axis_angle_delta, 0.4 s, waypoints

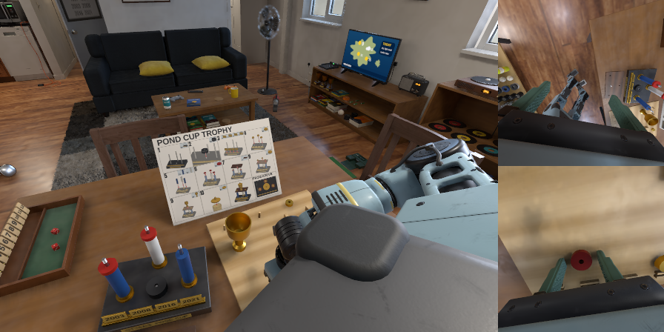R 279 -362 773, 0 0 -100, -31 -95 0, 58. L 298 261 1200, 0 1 -100, 64 -77 -1, 110. Base. Head -46 37. Camera 122 -63 1416, 56 -57 -60, -72 -70 0

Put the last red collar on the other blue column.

right position: 0.0 0.0 -0.1; rotation: -0.25 -0.83 0.50 0.1; gripper: 1.8
left position: 0.0 0.0 0.0
base: 0.0 0.0 0.0
